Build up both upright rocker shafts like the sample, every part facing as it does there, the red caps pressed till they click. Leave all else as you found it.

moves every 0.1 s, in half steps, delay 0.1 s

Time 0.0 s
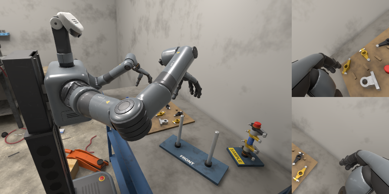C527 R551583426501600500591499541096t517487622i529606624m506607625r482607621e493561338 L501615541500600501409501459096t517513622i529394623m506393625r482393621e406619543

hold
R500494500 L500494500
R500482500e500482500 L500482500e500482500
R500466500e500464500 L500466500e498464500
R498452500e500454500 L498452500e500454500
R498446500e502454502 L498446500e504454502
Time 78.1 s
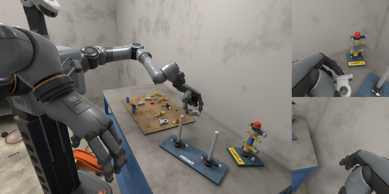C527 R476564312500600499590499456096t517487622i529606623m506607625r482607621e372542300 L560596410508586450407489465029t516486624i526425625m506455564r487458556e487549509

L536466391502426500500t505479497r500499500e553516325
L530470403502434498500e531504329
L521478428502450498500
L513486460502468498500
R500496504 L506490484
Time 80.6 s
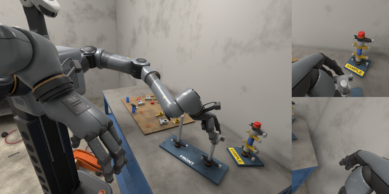C527 R476564312500600500590499456096t517487622i529606623m506607625r482607621e372542300 L574609378536587465445490417029t518486624i526425625m506455564r486457556e496560452

L496596502
L496576502t502479496
L498550500
L498522500
hold
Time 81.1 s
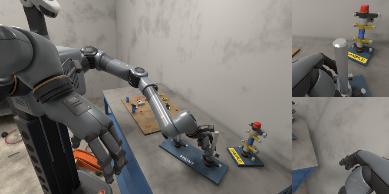C527 R476564312500600500590499456096t517487622i529606623m506607625r482607621e372542300 L574629378536587465444490417029t518486624i526425625m506455564r486457556e493570448

hold
hold
R500500502 L498502502t501490499i499511498
Lt500499500i500500501
Lt500501500i500499500
Lt500501500i500499500
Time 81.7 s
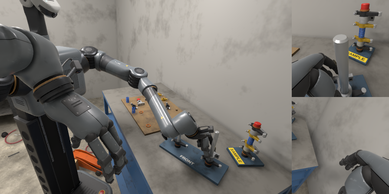C527 R476564312500600500590499456096t517487622i529606623m506607625r482607621e372542300 L574630378536587465444490418031t518487624i526423626m506455564r486457556e492571448

Lt500502500i500499499
L500496502t500502500i500498500
L500472500t499507500i501491500m500501504r500501504
R498498500 L500442498t499505500i501493500m500501507r500503506
L500406498t499502500m500501507r500503507e516452514
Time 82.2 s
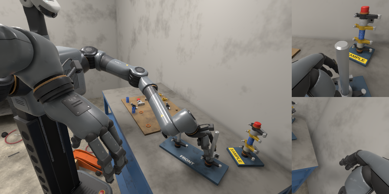C527 R476564312500600500590499456096t517487622i529606623m506607625r482607621e372542300 L574626378536587465444490418039t518492624i527417625m506456566r487458558e493570449

R498500500 L500382498m500500506r500501505e516442514
L502370500m500500504r500500504e512440512
L500376502m500500503e508444510
L496402510500508500500r500500502
L492438524502518500500
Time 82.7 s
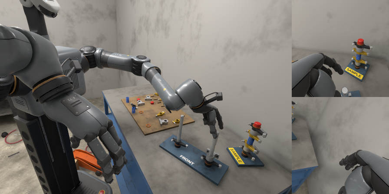C527 R476564312500600500590499456096t517487622i529606623m506607625r482607621e372542300 L574595378536586465444490418041t517493624i527415625m506457574r487460566e496556453

L485474554502536502500
L476500580500556502500
R502498506 L470516601500568502500e487494674
L464522607502574502500e465484671
L460526605502578502500e447478655
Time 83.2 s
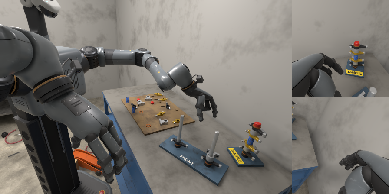C527 R476564312500600500590499456096t517487622i529606623m506607625r482607621e372542300 L567592397516588454413490451041t517493624i527415625m506457574r487460567e497552484

R498500496 L460526601502580500500e436474633
L464526597502578500500e434468607
R498500498 L466526595502576500500e441464577
L468526591502572500500
L472522587502566498500
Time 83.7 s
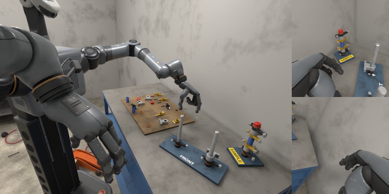C527 R476564312501600500590499456096t517487622i529606623m506607625r482607621e372542300 L556600423483589458402491519041t517493624i527415625m506457574r487460567e482545516

L472522585502564498500
L470522583502566500500
L466524585502570500500e490516512
L464526589502574498500
L460528593500578498500
